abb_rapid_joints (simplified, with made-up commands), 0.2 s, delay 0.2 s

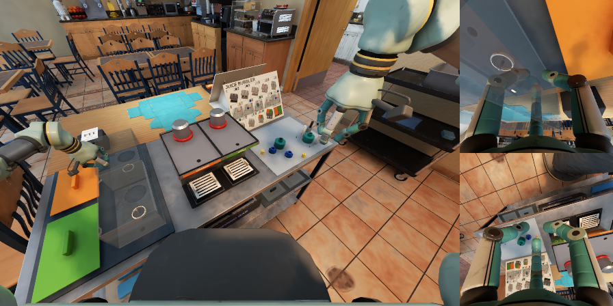R joints 109 50 -76 112 -124 144 116, 410 -251 366, 0 0 -100, 27 96 0, 27, tips 0 -22 146, 19 11 147, -19 11 147. L joints 74 64 -84 60 -109 73 98, 564 579 75, 30 -2 -95, -53 83 -18, 25, tips 0 19 147, 18 -10 147, -18 -11 147. Torso joints 359. Base. Camera 106 1 614, 69 0 -72, 0 -100 0
T_ROB_R: MoveAbsJ [109.1,49.9,-76.3,111.6,-123.7,143.7,116.3], v10, fine, tool0;
T_ROB_R: g_MoveTo 27.5;
T_ROB_R: Set_thumb [0.0,-22.0,146.4];
T_ROB_R: Set_index [18.6,11.0,146.7];
T_ROB_R: Set_middle [-18.6,10.9,146.6];
T_ROB_L: MoveAbsJ [74.4,64.3,-84.4,60.1,-109.1,72.9,98.5], v10, fine, tool0;
T_ROB_L: g_MoveTo 24.5;
T_ROB_L: Set_thumb [0.0,19.4,146.6];
T_ROB_L: Set_index [17.9,-10.2,147.0];
T_ROB_L: Set_middle [-18.0,-10.5,146.9];
Set_torso [358.6];
Set_base [0.0,0.0,0.0];

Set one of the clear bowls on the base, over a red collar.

T_ROB_R: g_MoveTo 27.7;
T_ROB_R: Set_thumb [0.0,-21.5,147.2];
T_ROB_R: Set_index [18.8,10.9,147.0];
T_ROB_R: Set_middle [-19.2,11.5,147.0];
T_ROB_L: MoveAbsJ [73.8,64.2,-84.2,59.8,-108.8,72.2,98.4], v20, fine, tool0;
T_ROB_L: g_MoveTo 8.2;
T_ROB_L: Set_thumb [0.0,11.3,146.7];
T_ROB_L: Set_index [10.1,-5.5,147.0];
T_ROB_L: Set_middle [-10.1,-5.8,147.0];
